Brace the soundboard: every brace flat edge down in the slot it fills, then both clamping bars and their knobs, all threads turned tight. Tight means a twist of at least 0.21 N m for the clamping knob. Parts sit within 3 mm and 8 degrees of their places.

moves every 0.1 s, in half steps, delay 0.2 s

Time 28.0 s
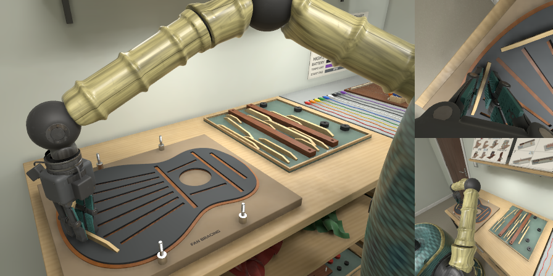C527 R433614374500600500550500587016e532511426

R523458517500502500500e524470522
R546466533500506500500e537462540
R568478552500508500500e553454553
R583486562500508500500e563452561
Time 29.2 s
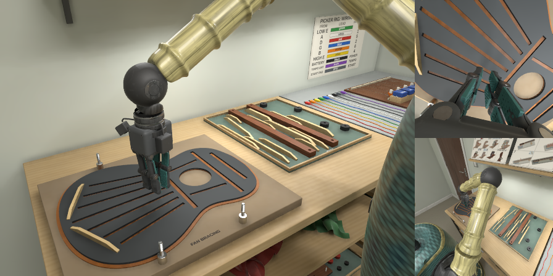C527 R474604404499600500563500578016e569486455

R588500565501510498500e581478543
R588500565501510498500e584480542
R587500567501510498500e588482540
R590500566501508498500e588486538
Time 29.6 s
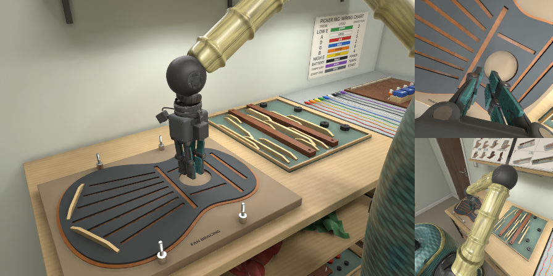C527 R494604419499600500569500573016e587481465

R588498565500508500500e592488535
R588500565501510498500e593492534
R590500566499510497500e595496530
R588500565499510497500e599498528
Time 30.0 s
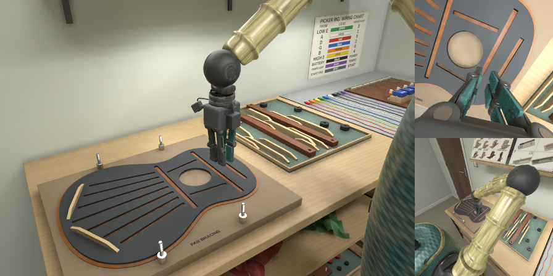C527 R513604433499600500573501568016e608479473

R587498567501510498500e600502526
R588500565501510498500e601506522
R587500567501510498500e605508520
R589502568501510498500e606514518
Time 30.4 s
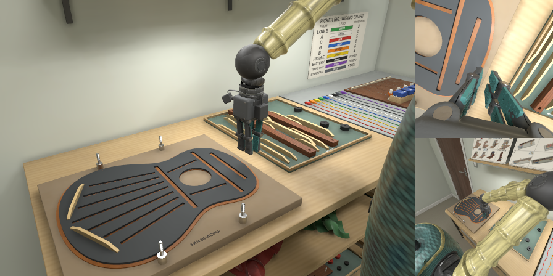C527 R532604448499600499578501562016e631480479

R588506565501510498500e605518515
R584510563501508498500e598522511
R566516551502506496500e574522510
R546520536
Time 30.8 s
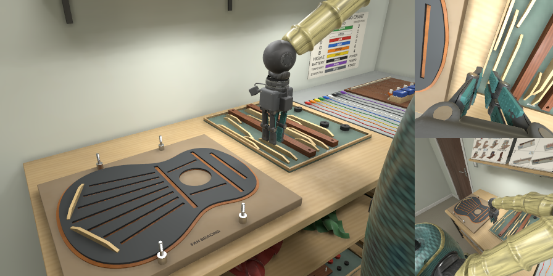C527 R550605460499600499582501557016e650483482

R524518519503502499500
R508510506
R502506501501500498500
hold
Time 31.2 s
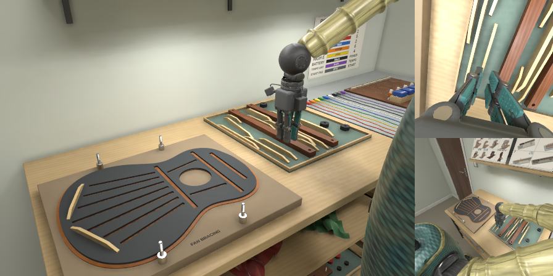C527 R561609469499600500584501554016e662487484

hold
R500498500
hold
hold
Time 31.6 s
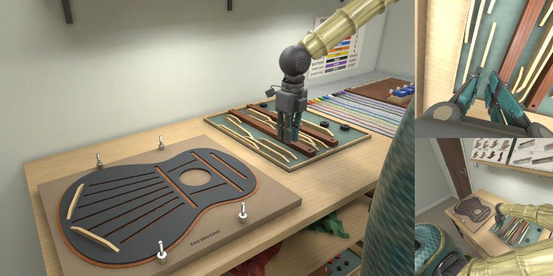C527 R561610469500600500584500554016e661487484

hold
R488510510
R476520519
R470526522
R473524522e469514515
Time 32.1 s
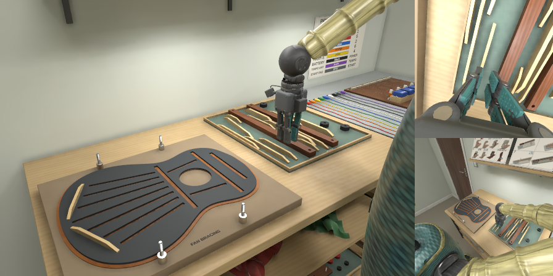C527 R559611470500600500584500554016e658488485

R484522512e479514514
R495522504e487508507
R500518500e491506504
R501512498
